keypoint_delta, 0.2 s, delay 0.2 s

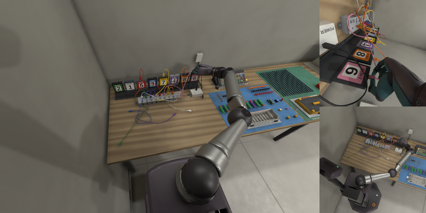R 271 596 808, -29 39 88, -96 -14 -26, 2, tips 16 35 106, 18 57 109, 7 45 62, -10 43 56, -22 42 51. Base. Camera 760, 0 79 61, 100 0 0

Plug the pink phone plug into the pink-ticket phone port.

R501499499511503502492500497t501492501i499509499m500499503r500500501l500499501 B500500500
